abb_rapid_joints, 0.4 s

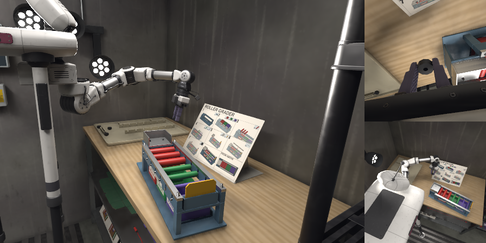R joints -32 107 89 91 61 100 -51, 706 -132 205, -25 3 -97, -17 -99 1, 28. Torso joints 637. Base. Camera 97 -1164 516, 51 82 -27, 85 -52 4
MoveAbsJ [-32.2,107.5,88.9,91.4,61.1,99.5,-50.7], vmax, fine, tool0;
g_MoveTo 28.4;
Set_torso [637.1];
Set_base [0.0,0.0,0.0];

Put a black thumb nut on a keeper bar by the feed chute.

MoveAbsJ [-32.1,107.6,88.9,91.5,61.0,99.6,-50.9], vmax, fine, tool0;
g_MoveTo 0.0;
Set_base [-6.5,-11.0,0.0];
